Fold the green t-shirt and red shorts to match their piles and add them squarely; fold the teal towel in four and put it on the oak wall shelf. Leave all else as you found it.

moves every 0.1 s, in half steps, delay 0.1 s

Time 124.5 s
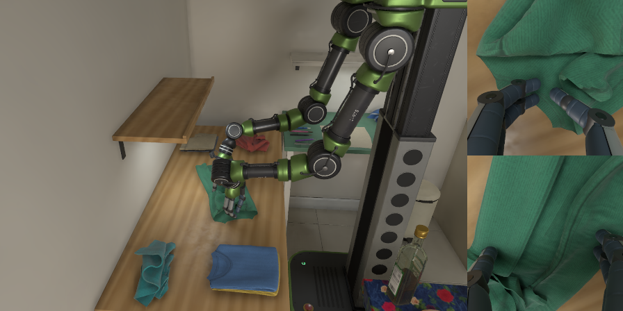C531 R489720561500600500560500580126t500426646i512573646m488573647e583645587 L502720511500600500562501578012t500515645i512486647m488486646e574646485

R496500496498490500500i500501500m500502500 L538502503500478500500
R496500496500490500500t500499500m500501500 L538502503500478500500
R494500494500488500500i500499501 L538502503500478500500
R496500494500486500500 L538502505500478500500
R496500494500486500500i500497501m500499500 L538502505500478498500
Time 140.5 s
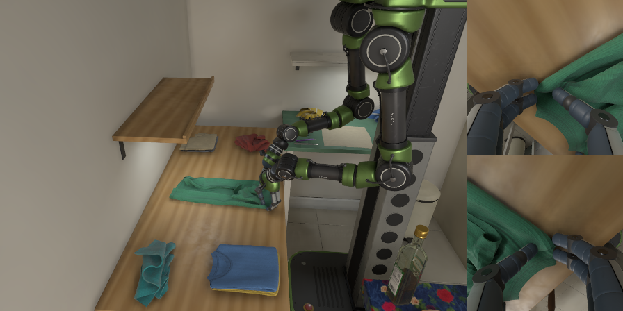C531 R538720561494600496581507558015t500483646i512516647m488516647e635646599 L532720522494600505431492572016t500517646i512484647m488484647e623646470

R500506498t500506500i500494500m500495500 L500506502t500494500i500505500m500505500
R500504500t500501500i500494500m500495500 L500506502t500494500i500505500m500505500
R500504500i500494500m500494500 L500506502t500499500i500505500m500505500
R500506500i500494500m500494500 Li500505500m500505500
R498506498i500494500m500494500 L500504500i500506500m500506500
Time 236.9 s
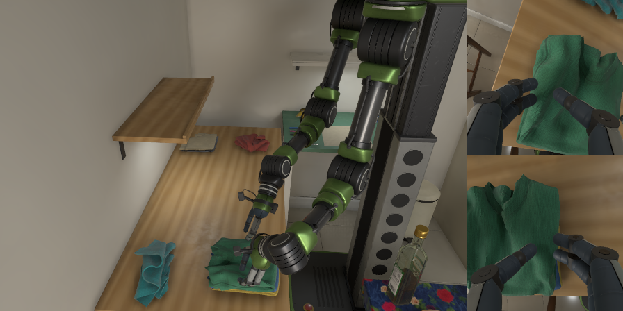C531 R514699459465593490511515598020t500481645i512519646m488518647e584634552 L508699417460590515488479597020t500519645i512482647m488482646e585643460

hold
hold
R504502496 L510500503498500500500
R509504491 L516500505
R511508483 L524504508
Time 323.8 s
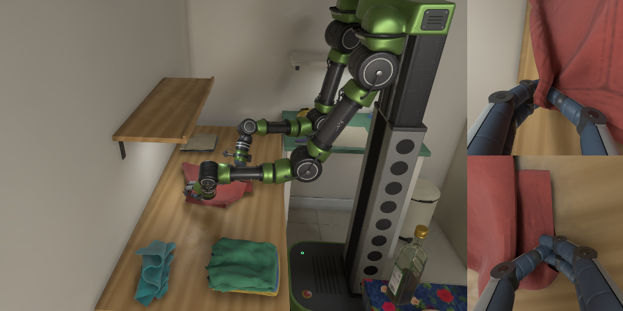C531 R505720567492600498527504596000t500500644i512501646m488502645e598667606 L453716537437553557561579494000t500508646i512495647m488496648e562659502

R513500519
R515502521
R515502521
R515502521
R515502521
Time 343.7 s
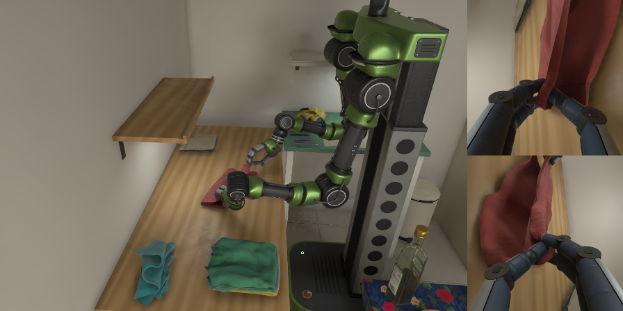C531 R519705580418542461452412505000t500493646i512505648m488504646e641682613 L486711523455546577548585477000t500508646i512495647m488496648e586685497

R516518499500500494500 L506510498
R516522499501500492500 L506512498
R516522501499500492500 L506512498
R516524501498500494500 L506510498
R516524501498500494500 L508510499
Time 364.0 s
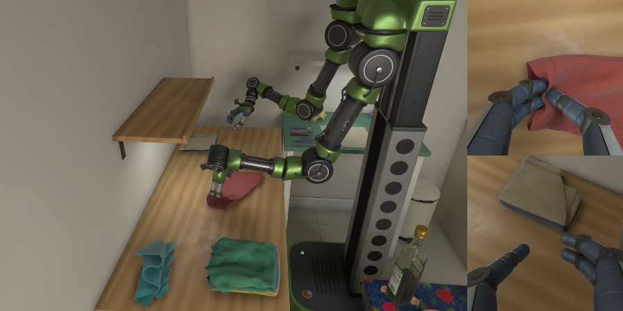C531 R497699668435575490465481592040t500471646i512528647m488528646e590661630 L482712528490599510533494594000t500509644i512495647m488494645e569660501

L497524492511502481500
L498518494509502487500
L500510496507502492500
hold
L502500498
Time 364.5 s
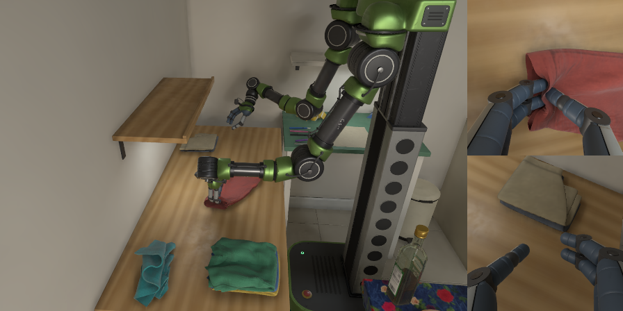C531 R497699668435575490465481592040t500471646i512528647m488528646e590661630 L482716527500599516533485593000t500509644i512495646m488494645e562657500

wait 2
Lt500482490i500516492m500513494
Lt500496496i500501497m500500498
Lt500512501i500485500m500485501
Lt500518501i500481500m500480501
Lt500520503i500478501m500479502
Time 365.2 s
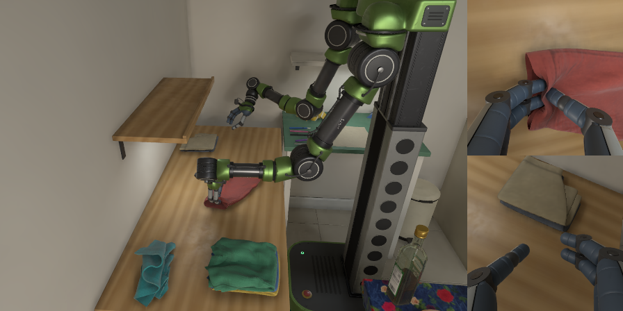C531 R497699668435575490465481592040t500471646i512528647m488528646e590661630 L482716527500599517533484593016t500517644i512485646m488484646e562657500

Lt500511501i500488501m500489501
Lt500503500i500495500m500496500
hold
Lt500499500
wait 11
L500500494
L499500488
L497500486
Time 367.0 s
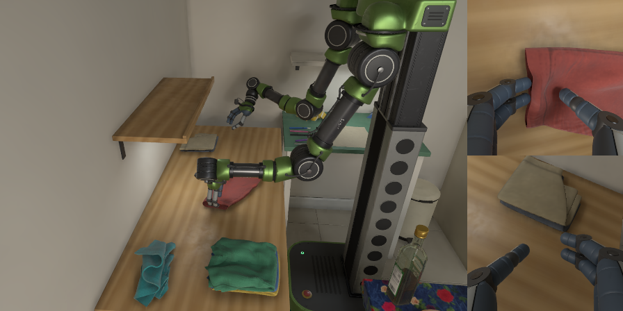C531 R497699668435575490465481592040t500471646i512528647m488528646e590661630 L482716526500599517533484593037t500527645i512474646m488474646e562657500

L497500486500498500500
L499506490
L500510494
L502514498
L502512498
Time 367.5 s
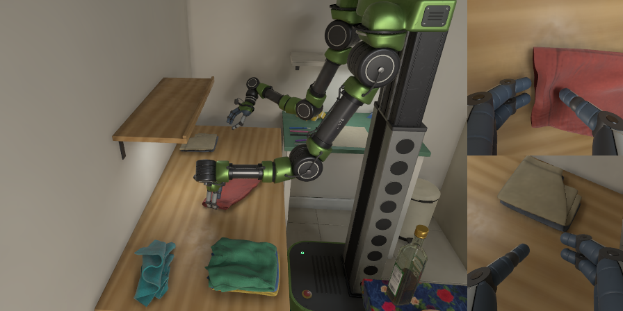C531 R497699668435575490465481592040t500471646i512528647m488528646e590661630 L481718524500599517532484593037t500527645i512474646m488474646e561657499

L502508498
hold
hold
L502500500
hold
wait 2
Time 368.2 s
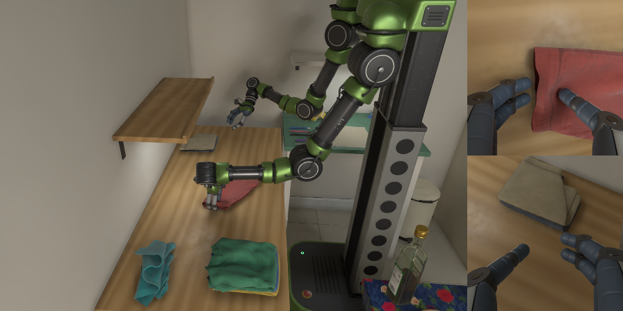C531 R497699668435575490465481592040t500471646i512528647m488528646e590661630 L481719524500599516532484593037t500527645i512474646m488474646e561657499

hold
L502500498
L502502498
L502504498
L500506498
hold
L502502500
Lm500499501
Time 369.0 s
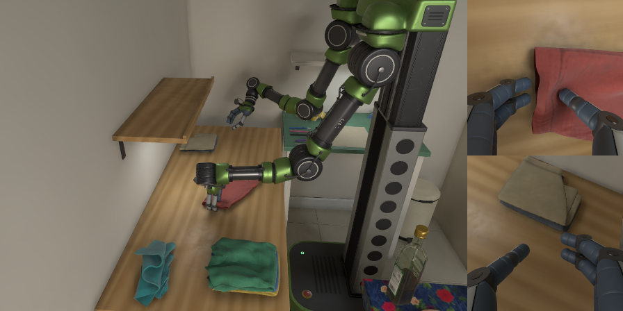C531 R497699668435575490465481592040t500471646i512528647m488528646e590661630 L481720524500599516532485593036t500527645i512474646m488475646e561657499

L502502500
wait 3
Lm500499502
Lm500498502
hold
hold
Lt500496500i500504500m500503501
L502504502t500495500m500505500
L504504504t500495500i500504500
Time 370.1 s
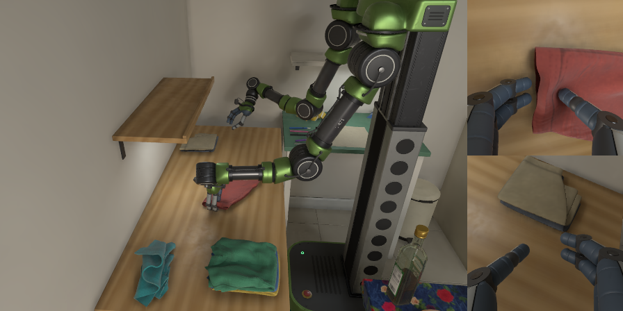C531 R497699668435575490465481592040t500471646i512528647m488528646e590661630 L481720524500599516532485594031t500524645i512476646m488477647e561657499

L506502506t500495500i500504500m500505500
L505500508t500495500i500504500m500505500
L506500506t500495500i500504500
L504500506t500495500i500504500m500504500
L504500504t500495500i500504500m500504500
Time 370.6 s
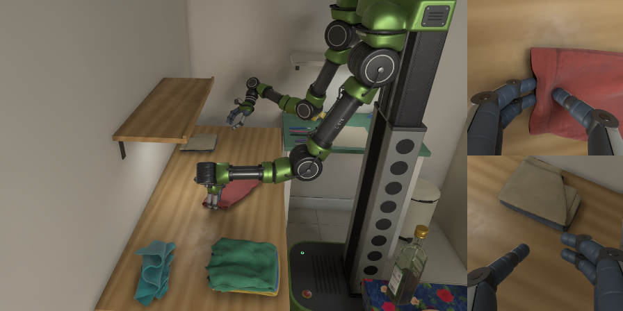C531 R497699668435575490465481592040t500471646i512528647m488528646e590661630 L481720526500599516532485593017t500517646i512482646m488483646e562657500

L504502506t500495500i500504500m500504500
L506502506t500495500i500505500m500505500
Lt500495500i500505500m500505500
L506504504t500494500i500505500m500505500
L504504504t500494500i500506500m500505500
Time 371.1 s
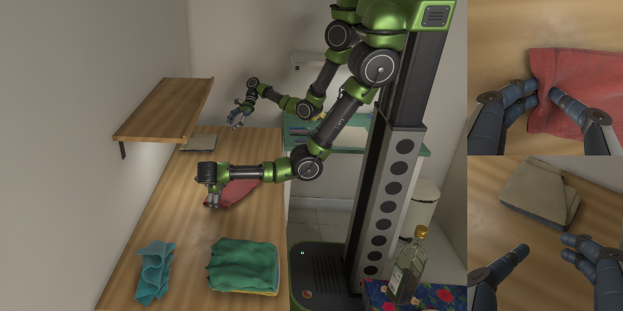C531 R497699668435575490465481592040t500471646i512528647m488528646e590661630 L482720527500599516532484593010t500512646i512485647m488487647e562657500

L504504504t500498499i500507499m500506499
Lt500499499i500508499m500507499
L504504502i500508499m500502499
Li500507499
Li500508499
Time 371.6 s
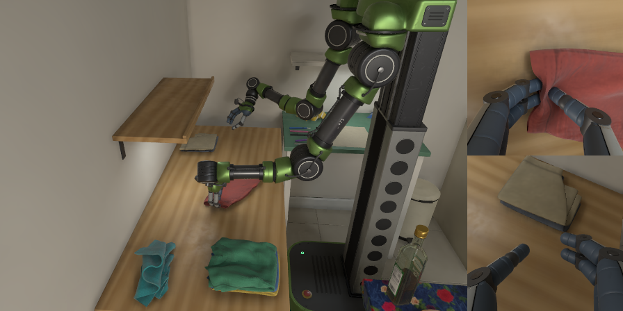C531 R497699668435575490465481592040t500471646i512528647m488528646e590661630 L482720527500599516532484593007t500513646i512490648m488488647e562657500

Li500508498
Li500508498
Lt500493497i500506497m500505498
Lt500484493i500512494m500512495
Lt500476487i500518490m500518492
Lt500476486i500519489m500519491
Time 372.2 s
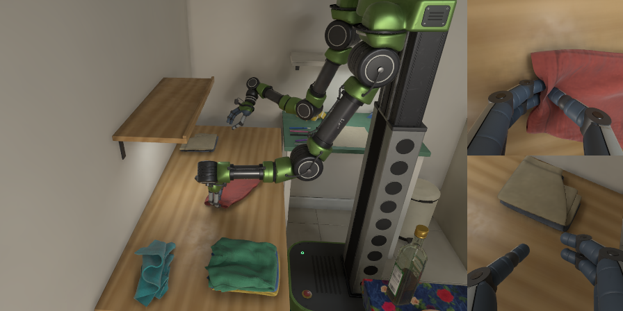C531 R497699668435575490465481592040t500471646i512528647m488528646e590661630 L482720527500599517532484593001t500510645i512495647m488489646e562657500

Lt500478487i500519490
Lt500478488
hold
Lm500515493
L502496498498500504500
L504484500497500508500
L506468504495498516500
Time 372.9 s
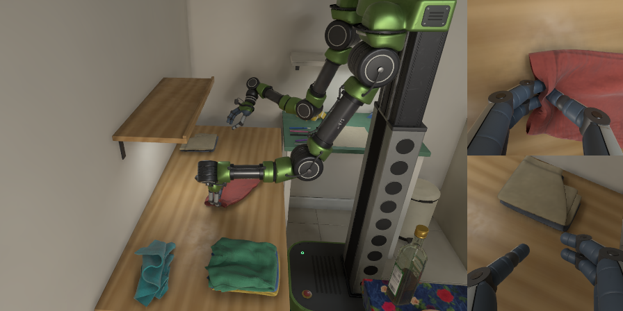C531 R497699668435575490465481592040t500471646i512528647m488528646e590661630 L482719527499599516532486593000t500509644i512496646m488493645e563658500

L507452509494498522500
L511444515492496526500
L513442521492496526500
L514444527492496526500
L516448533492498524500
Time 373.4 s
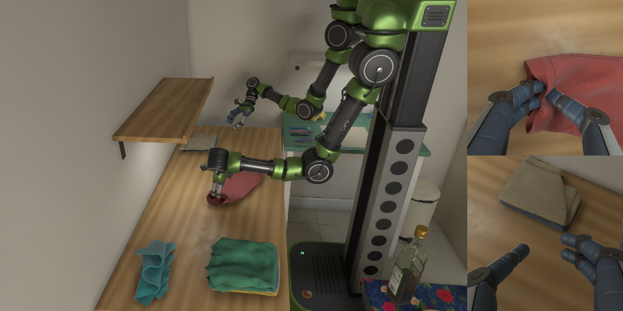C531 R497699668435575490465481592040t500471646i512528647m488528646e590661630 L483709531482598510532496595000t500508644i512496646m488493645e574662502

L516452535492498524500
L517456539492498524500
L519458543492496522500
L521462546491496519500
L521466548491494517500
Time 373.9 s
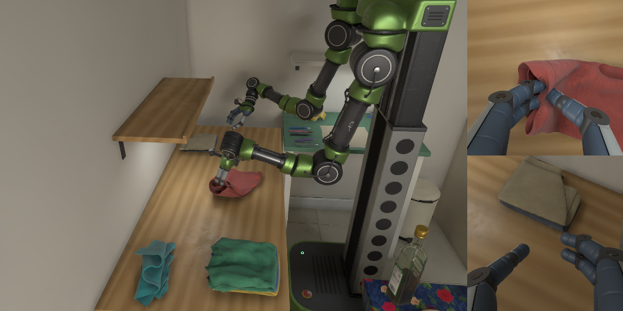C531 R497699668435575490465481592040t500471646i512528647m488528646e590661630 L487699540465594503529508595000t500508644i512496646m488493645e583664503

L521468550489494515500
L520472552489494513500
L520474554487494511500
L520478554487494511500
L522480556485494509500
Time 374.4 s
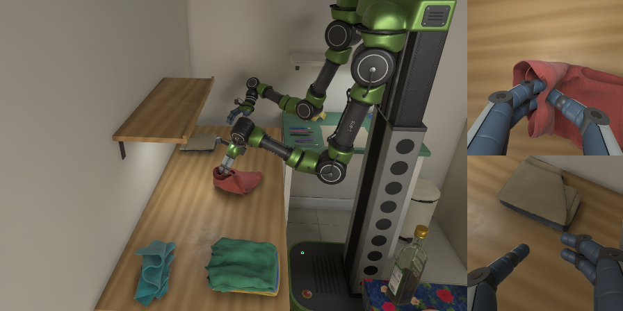C531 R497699668435575490465481592040t500471646i512528647m488528646e590661630 L490694550458591494524517595000t500508644i512495646m488493645e587665506

L522484556485494509500
L522486558485492509500
L522490558485492509500
L522494558485492507500
L524498558486494505500
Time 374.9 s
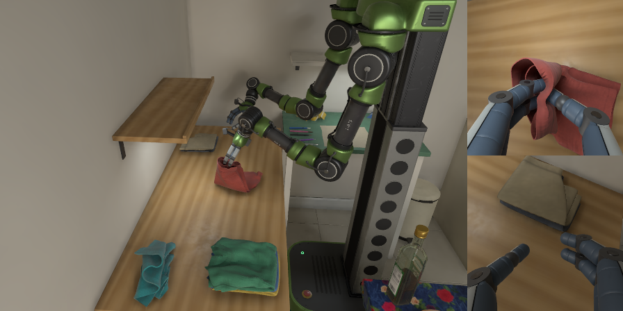C531 R497699668435575490465481592040t500471646i512528647m488528646e590661630 L494692561453586482518529594000t500508644i512495646m488493645e587664510

L524500556486494505500
L522502556486494503500
L522504556484494503500
L522508556484494501500
L522512558484494499500
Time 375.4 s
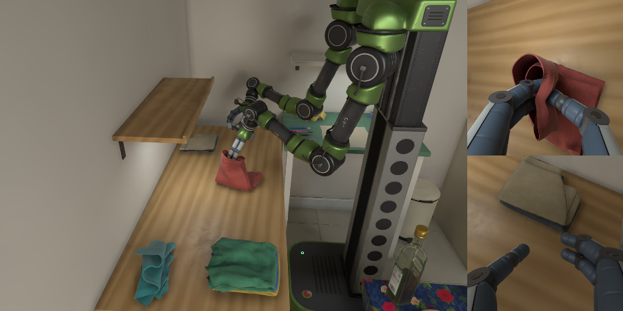C531 R497699668435575490465481592040t500471646i512528647m488528646e590661630 L499693573452583470513540591000t500508644i512495647m488493645e584663517

L522516556484494499500
L520520554482494499500
L520524552482496499500
L519528549482494499500
L519532547482494499500
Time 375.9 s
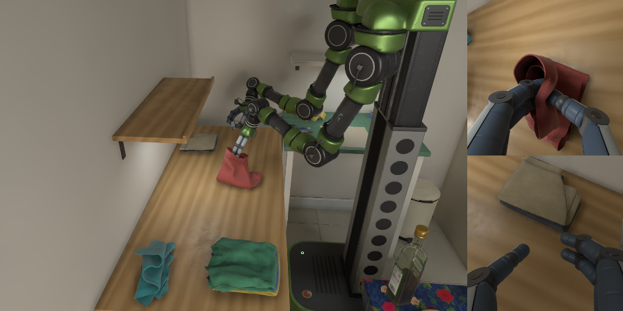C531 R497699668435575490465481592040t500471646i512528647m488528646e590661630 L503697584454578458510551585000t500507644i512495647m488493645e580659527

L517536545482494499500
L515542541480494497500t500480489
L513546537480494497500
L512542529482494497500
L511534519486496499500
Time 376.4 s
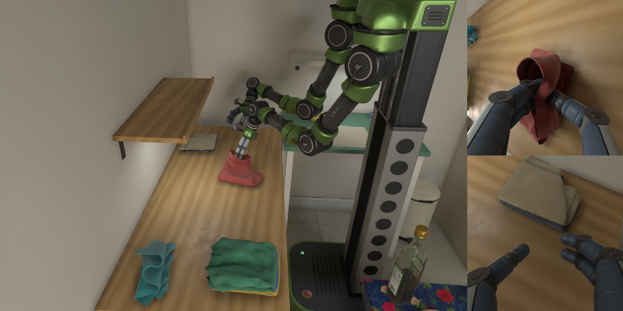C531 R497699668435575490465481592040t500471646i512528647m488528646e590661630 L505706593458572445507563577000t500507644i512495647m488492645e576654538

L507522511
hold
L502504500500500500500
hold
L502498498
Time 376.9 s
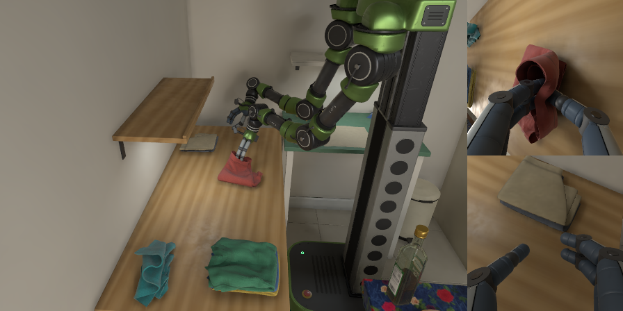C531 R497699668435575490465481592040t500471646i512528647m488528646e590661630 L506709594459570442506566575000t500507644i512495647m488492645e575652541

hold
L502498500498500500500
L502502504494498500500
L503506508490498497500
L503512514486496497500
L505514518482496495500
L503516520480494495500
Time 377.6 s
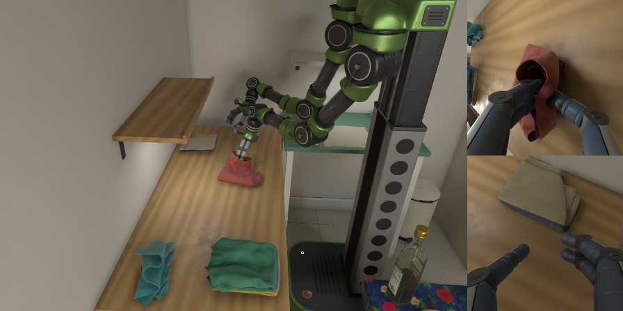C531 R497699668435575490465481592040t500471646i512528647m488528646e590661630 L506710596461567437506570571000t500507644i512495647m488492645e573648547

L505516518480494495500
L505516516482496497500
L505516514488498497500
L505518514
L505518512498500500500
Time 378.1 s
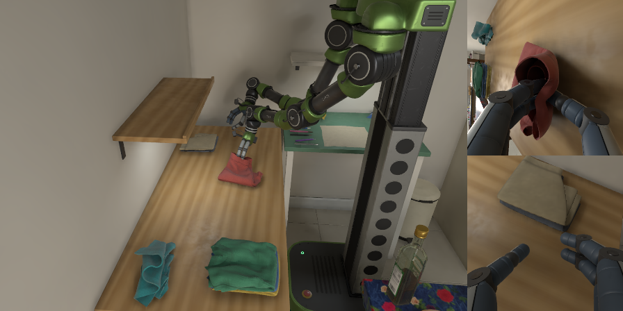C531 R497699668435575490465481592040t500471646i512528647m488528646e590661630 L507714600465559428506579561000t500507644i512495647m488492645e567634560

L505514508
L506508504e477428546
Le484450529
hold
hold
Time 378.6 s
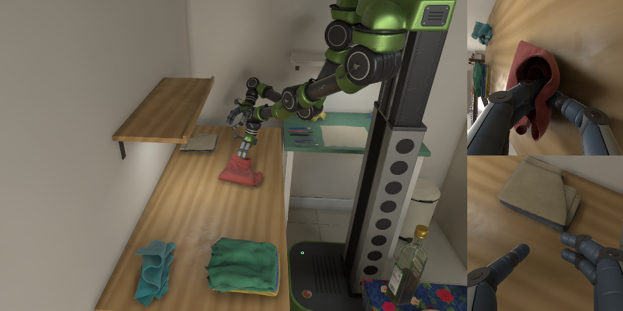C531 R497699668435575490465481592040t500471646i512528647m488528646e591661630 L507717602464559427506579561000t500507644i512495647m488492645e563622568

hold
hold
hold
Le500508496
L502494496t500484492i500515492m500512495e505514492
Lt500496497i500503496m500503498e505518488
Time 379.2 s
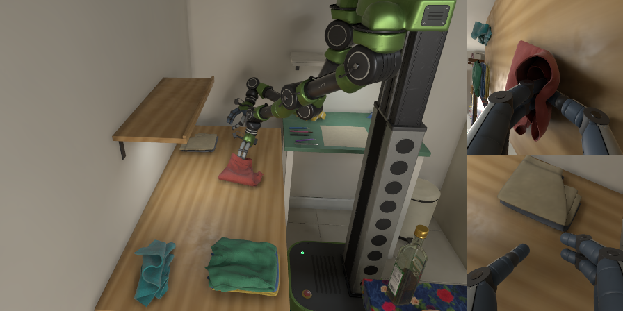C531 R497700668435575490465482592040t500471646i512528647m488528646e591661630 L507717602464559428506579561000t500507644i512495647m488492645e563623568

L502492496t500507501i500492499m500494501
Lt500510502i500489500m500492501
L502494496t500511503i500489501m500492502
L502492496i500493501
Lt500502500i500498500m500498500
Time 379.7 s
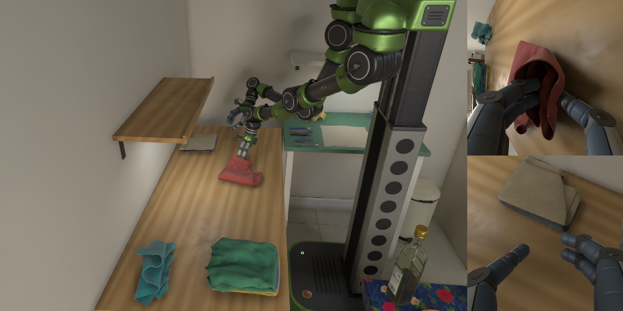C531 R497699668435575490465481592040t500471646i512528647m488528646e591661630 L507716602464559427506579561017t500518646i512484647m488484647e564625567

hold
Li500501500
Lt500499500
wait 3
R500496504 L504496502506500500500
R497496512 L508496507512502499500
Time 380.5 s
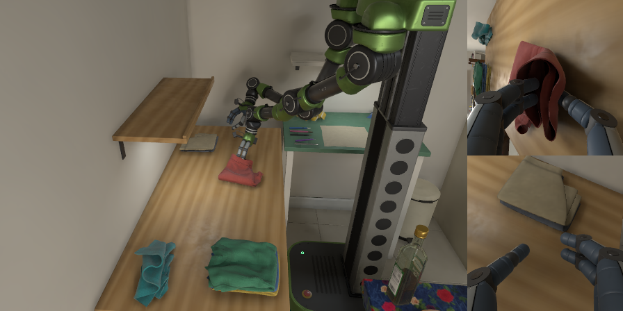C531 R497699668435575490465481592040t500471646i512528647m488528646e590661630 L507716602464559428506579561017t500517646i512484646m488484646e564628565

R494494522 L509496511520504499500
R492494527 L511496513526506498500
R492494531 L511494517528506498500
R494494534 L511494519530506498500
R493492536 L513494521528506500500
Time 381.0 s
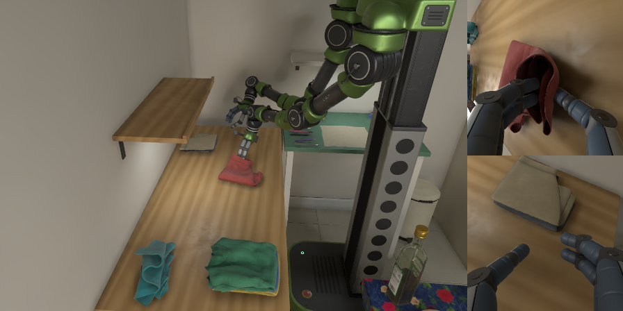C531 R496699673435575490465482592040t500471646i512528647m488528646e587659635 L509716605463570439509568573017t500517646i512484646m488484646e571642554

R493492536 L512496523528506500500
R492490533 L512496523528506500500
R494492532 L510494523528506498500
R496492528 L509492515526508498500
R496494524 L507490511524508498500
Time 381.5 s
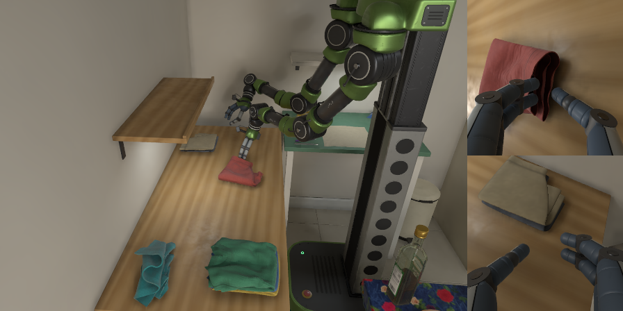C531 R494698680435575490465482592040t500471646i512528647m488528646e584656640 L511715611462581456513552584016t500517646i512484646m488484646e574649546

R496494522 L506486504524508500500
R497494520 L504480502522506500500
R499494518 L502470500522506500500
R499494514 L502462500522506500500
R501494512 L504456498522508500500
